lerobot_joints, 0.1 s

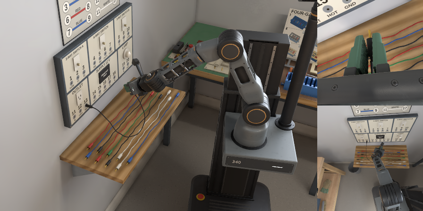R joints 89 20 111 -96 27 -63, -18 -552 192, -45 -71 -55, -84 54 0, 11. Torso joints 466. Base. Camera 1388 -236 1213, -78 -10 -62, -15 99 3
{"j1.pos": 89.1, "j2.pos": 20.4, "j3.pos": 110.8, "j4.pos": -95.8, "j5.pos": 27.3, "j6.pos": -63.4, "grip.pos": 12, "t1.pos": 465.8, "forward.pos": 0.0, "left.pos": 0.0, "turn_left.pos": 0.0}

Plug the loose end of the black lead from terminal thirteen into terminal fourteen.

{"j1.pos": 86.3, "j2.pos": 23.1, "j3.pos": 107.4, "j4.pos": -98.9, "j5.pos": 22.5, "j6.pos": -64.4, "grip.pos": 0, "t1.pos": 465.8, "forward.pos": 0.0, "left.pos": 0.0, "turn_left.pos": 0.0}
